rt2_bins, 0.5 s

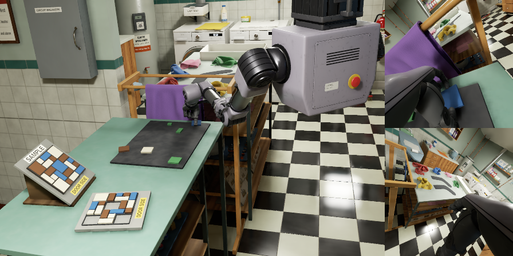R 611 -426 402, 0 0 -100, 100 0 0, 96, tips 15 -12 123, 26 105 124, 5 106 125, -16 106 122, -40 102 103. L 697 183 12, 0 0 -100, -95 31 0, 25, tips 15 -18 109, 23 -73 109, 5 -43 66, -12 -41 58, -27 -38 54. Base. Camera -1047 874 783, 86 -33 -39, -39 -92 -7

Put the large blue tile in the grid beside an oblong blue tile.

0 128 128 128 128 128 128 0 128 128 128 128 128 128 128 128 128 128 128 128 128 128 128 94 178 156 128 127 106 226 128 128 128 128 128 128 128 128 126 128 127 126 128 127 126 128 128 128
